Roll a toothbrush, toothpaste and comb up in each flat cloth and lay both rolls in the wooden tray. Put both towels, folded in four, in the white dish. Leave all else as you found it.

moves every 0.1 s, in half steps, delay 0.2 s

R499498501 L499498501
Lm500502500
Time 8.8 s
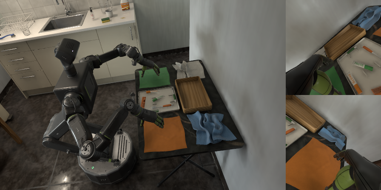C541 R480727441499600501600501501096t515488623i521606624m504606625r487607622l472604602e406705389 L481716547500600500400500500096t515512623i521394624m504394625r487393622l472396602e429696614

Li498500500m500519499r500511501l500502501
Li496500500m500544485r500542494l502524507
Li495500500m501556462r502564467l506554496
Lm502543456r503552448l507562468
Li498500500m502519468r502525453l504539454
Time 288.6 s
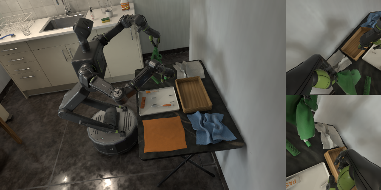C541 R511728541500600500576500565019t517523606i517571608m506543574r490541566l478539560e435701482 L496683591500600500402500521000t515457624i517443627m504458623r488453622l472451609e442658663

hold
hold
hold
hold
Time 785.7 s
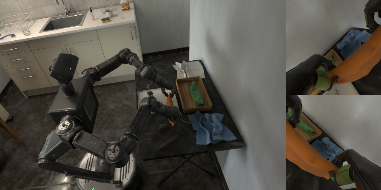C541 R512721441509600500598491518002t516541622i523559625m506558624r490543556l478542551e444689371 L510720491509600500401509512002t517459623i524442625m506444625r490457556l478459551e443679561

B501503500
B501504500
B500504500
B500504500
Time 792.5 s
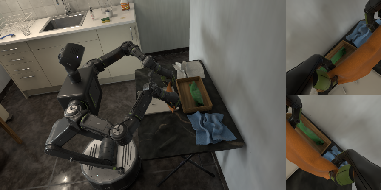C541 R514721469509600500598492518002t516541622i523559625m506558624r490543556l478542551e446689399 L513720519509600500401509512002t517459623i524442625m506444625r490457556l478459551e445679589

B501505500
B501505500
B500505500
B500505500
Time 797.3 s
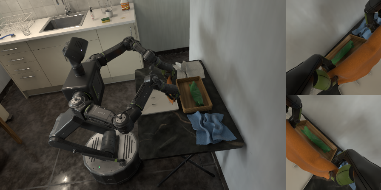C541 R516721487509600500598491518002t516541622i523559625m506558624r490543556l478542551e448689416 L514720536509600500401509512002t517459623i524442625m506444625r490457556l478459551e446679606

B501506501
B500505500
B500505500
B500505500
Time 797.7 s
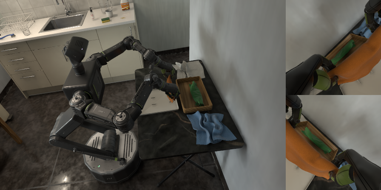C541 R516721489509600500598492518002t516541622i523559625m506558624r490543556l478542551e448689419 L514720539509600500401509512002t517459623i524442625m506444625r490457556l478459551e446679609

B500504500
B501504500
B501504500
B500504500
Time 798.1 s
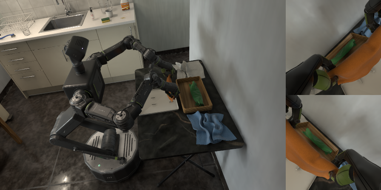C541 R516721491509600500598491518002t516541622i523559625m506558624r490543556l478542551e448689421 L514720541509600500401509512002t517459623i524442625m506444625r490457556l478459551e447679611

B500504500
B500503500
B500503500
hold
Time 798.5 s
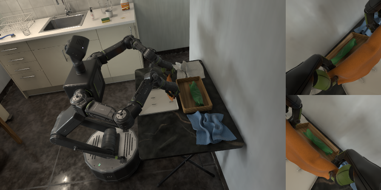C541 R516721493509600500598491518002t516541622i523559625m506558624r490543556l478542551e448689422 L514720542509600500401509512002t517459623i524442625m506444625r490457556l478459551e447679612

B501502500
B501502500
B500502500
hold
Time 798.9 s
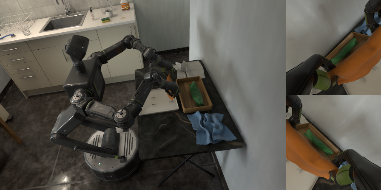C541 R516721494509600500598491518002t516541622i523559625m506558624r490543556l478542551e448689423 L515720543509600500401509512002t517459623i524442625m506444625r490457556l478459551e447679613

B500501500
hold
B500501500
B500507500
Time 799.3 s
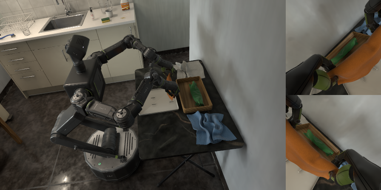C541 R516721494509600500598491518002t516541622i523559625m506558624r490543556l478542551e448689424 L514720544509600500401509512002t517459623i524442625m506444625r490457556l478459551e447679614

B501515500
B502517499
B501510500
hold
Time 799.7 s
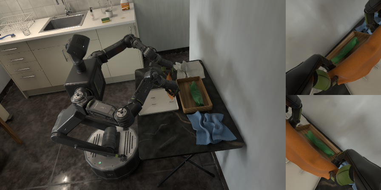C541 R516721499509600500598491518002t516541622i523559625m506558624r490543556l478542551e449689429 L515720548509600500401509512002t517459623i524442625m506444625r490457556l478459551e447679618

hold
hold
hold
hold
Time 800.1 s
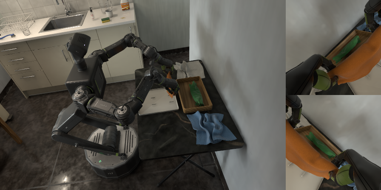C541 R516721499509600500598491517002t516541622i523559625m506558624r490543556l478542551e448689429 L515720548509600500401509513002t517459623i524442625m506444625r490457556l478459551e447679619

hold
hold
hold
hold
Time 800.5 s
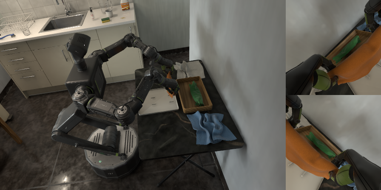C541 R517721500509600500598491518002t516541622i523559625m506558624r490543556l478542551e449689429 L515720549509600500401509512002t517459623i524442625m506444625r490457556l478459551e447679619

hold
hold
R520498499 L520498499
R542500499 L541498500
R551502498 L550502500
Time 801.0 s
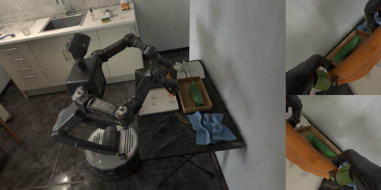C541 R517721500509600500598491518002t516541622i523559625m506558624r490543556l478542551e449689430 L515720549509600500401509512002t517459623i524442625m506444625r490457556l478459551e448679618

R548500499500500497500 L547502500500500497500
R542500499 L544500500
R541502500 L541500500
R538502500500500497500 L538502500
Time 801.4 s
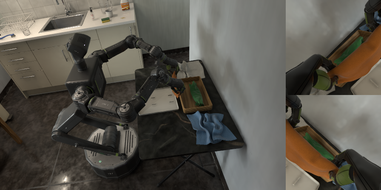C541 R528722500509600500598491518002t516541622i523559625m506558624r490543556l478542551e452690436 L526721549509600500401509512002t517459623i524442625m506444625r490457556l478459551e451681613

R537504499 L535504500500498497500
R537506499 L535506500
R534508499 L534508502e511504474
R533512500 L533512500e509502473
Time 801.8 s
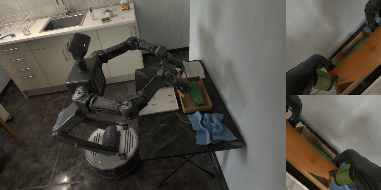C541 R537723500510600500598490518002t516541622i523559625m506558624r490543556l478542551e454690441 L535722549510599500401510512002t517459623i524442625m506444625r490457556l478459551e453682607

R533514500e509502528 L533514500e510508471
R530518498 L530518501
R525516499 L526518502
R520520499 L520520502
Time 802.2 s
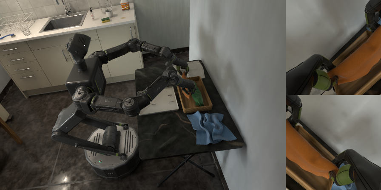C541 R545727500510600500598490518002t516541622i523559625m506558624r490543556l478542551e456691447 L543725549510599500401510512002t517459623i524442625m506444625r490457556l478459551e455684602

R516518501 L516518501
R511520500 L510520501
R507520498 L506520500
R504518498 L504518498
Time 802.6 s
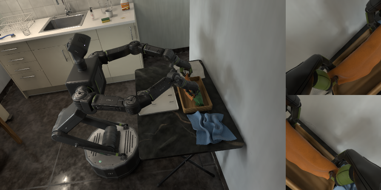C541 R549732500510600500598490518002t516541622i523559625m506558624r490543556l478542551e457693451 L548730549510599500401510512002t517459623i524442625m506444625r490457556l478459551e457687598

R503520500 L503520500
R501520501 L501520501
R500520500 L500520500
hold
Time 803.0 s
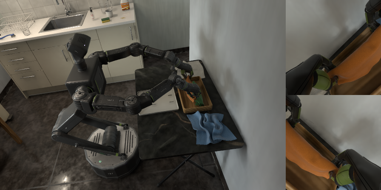C541 R551737500510599500598490518002t516541622i523559625m506558624r490543556l478542551e457696453 L549735549511599500401510511002t517459623i524442625m506444625r490457556l478459551e457690597

R497502500 L497502500
hold
hold
hold
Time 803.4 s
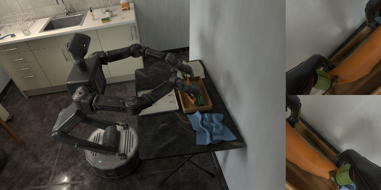C541 R551739500510599500598490518002t516541622i523559625m506558624r490543556l478542551e457697453 L549738549511599500401511511002t517459623i524442625m506444625r490457556l478459551e457691597

hold
L497496500
hold
hold
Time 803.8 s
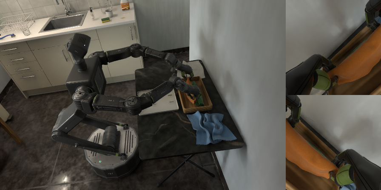C541 R551739500510599500598490518002t516541622i523559625m506558624r490543556l478542551e457697453 L549738549511599500401511511002t517459623i524442625m506444625r490457556l478459551e457691597

hold
hold
R497500500 L497500500
R497504500 L497504500
